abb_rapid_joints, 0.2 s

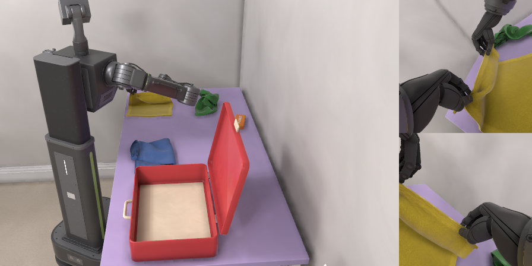R joints 54 51 -77 113 17 -40 58, 548 -111 98, 33 17 -93, 83 42 37, 0, tips 14 37 102, 18 48 106, 3 49 107, -11 41 102, -24 43 92. L joints 61 38 -94 126 2 -74 84, 467 34 96, 33 -10 -94, -90 26 -34, 1, tips 15 -36 103, 19 -50 106, 4 -50 106, -11 -43 102, -24 -45 92. Torso joints 691. Base. Camera -1319 -1230 1097, 78 37 -51, 43 -90 0
T_ROB_R: MoveAbsJ [54.3,50.9,-77.3,112.5,17.0,-40.4,57.7], vmax, fine, tool0;
T_ROB_R: g_MoveTo 0.0;
T_ROB_R: Set_thumb [14.3,37.3,102.4];
T_ROB_R: Set_index [18.4,48.3,105.6];
T_ROB_R: Set_middle [3.2,49.0,106.7];
T_ROB_R: Set_ring [-10.6,41.2,102.5];
T_ROB_R: Set_little [-23.6,43.1,92.1];
T_ROB_L: MoveAbsJ [60.8,38.4,-93.6,125.9,1.8,-73.9,84.2], vmax, fine, tool0;
T_ROB_L: g_MoveTo 0.8;
T_ROB_L: Set_thumb [15.1,-36.3,102.6];
T_ROB_L: Set_index [18.6,-49.5,105.7];
T_ROB_L: Set_middle [3.8,-49.8,105.8];
T_ROB_L: Set_ring [-11.0,-42.8,101.9];
T_ROB_L: Set_little [-23.6,-44.8,92.0];
Set_torso [691.3];
Set_base [0.0,0.0,0.0];

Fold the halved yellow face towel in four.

T_ROB_R: MoveAbsJ [46.1,54.8,-73.5,116.3,5.1,-36.1,63.7], vmax, fine, tool0;
T_ROB_R: Set_thumb [15.3,53.9,94.3];
T_ROB_R: Set_index [16.9,34.3,99.6];
T_ROB_R: Set_middle [3.8,39.6,102.4];
T_ROB_R: Set_ring [-10.6,41.9,102.4];
T_ROB_R: Set_little [-23.4,44.0,92.1];
T_ROB_L: MoveAbsJ [57.5,38.8,-96.0,128.0,-7.8,-72.7,86.1], vmax, fine, tool0;
T_ROB_L: g_MoveTo 0.0;
T_ROB_L: Set_thumb [15.2,-54.2,93.7];
T_ROB_L: Set_index [17.1,-35.7,99.7];
T_ROB_L: Set_middle [3.6,-42.7,102.2];
T_ROB_L: Set_ring [-11.0,-43.3,101.7];
